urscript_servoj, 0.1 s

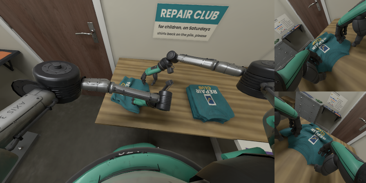R joints 77 48 -91 78 120 -53 -57, 511 -156 56, -14 9 -99, 29 95 4, 37, tips 15 21 124, 21 73 125, 4 73 126, -13 73 121, -27 75 110. L joints 82 -4 -109 96 50 -105 155, 376 -90 55, 15 -9 -98, -68 -74 -4, 36, tips 15 -21 124, 21 -72 126, 4 -72 125, -12 -73 122, -27 -74 109. Torso joints 288. Base. Head -9 49. Camera 111 -12 533, 58 -10 -81, -15 -99 1
servoj([1.3365, 0.8302, -1.5917, 1.3604, 2.1031, -0.9326, -0.9892]) # right
rq_move(157) # right
set_thumb([0.015, 0.021, 0.124]) # right
set_index([0.021, 0.073, 0.125]) # right
set_middle([0.004, 0.073, 0.126]) # right
set_ring([-0.013, 0.073, 0.121]) # right
set_little([-0.027, 0.075, 0.110]) # right
servoj([1.4366, -0.0740, -1.8956, 1.6733, 0.8661, -1.8371, 2.7015]) # left
rq_move(159) # left
set_thumb([0.015, -0.021, 0.124]) # left
set_index([0.021, -0.072, 0.126]) # left
set_middle([0.004, -0.072, 0.125]) # left
set_ring([-0.012, -0.073, 0.122]) # left
set_little([-0.027, -0.074, 0.109]) # left
set_torso([0.288])
set_base([0.000, 0.000, 0.0000])
set_head([-0.1496, 0.8608])

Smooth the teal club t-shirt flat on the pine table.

servoj([1.3191, 0.8175, -1.5892, 1.3409, 2.1031, -0.9252, -1.0043]) # right
set_middle([0.004, 0.073, 0.125]) # right
servoj([1.4229, -0.0756, -1.9089, 1.6565, 0.8525, -1.8217, 2.7005]) # left
set_index([0.020, -0.073, 0.126]) # left
set_ring([-0.013, -0.073, 0.122]) # left
set_little([-0.027, -0.075, 0.109]) # left
set_base([0.000, 0.000, -0.0001])
